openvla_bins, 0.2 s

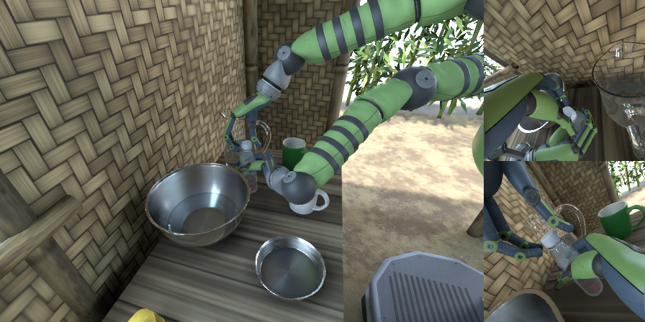R -15 28 751, -80 17 57, 41 -53 74, 21, tips 15 24 147, 23 64 143, 6 57 144. L 19 -49 704, 5 85 52, 98 -15 15, 47, tips 15 -10 146, 23 -72 144, 6 -73 144. Camera 528, -5 -82 -56

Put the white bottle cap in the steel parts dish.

128 128 128 128 128 128 13 128 128 128 128 128 128 128 128 128 128 129 128 131 188 164 102 128 128 128 128 128 128 128 128 128
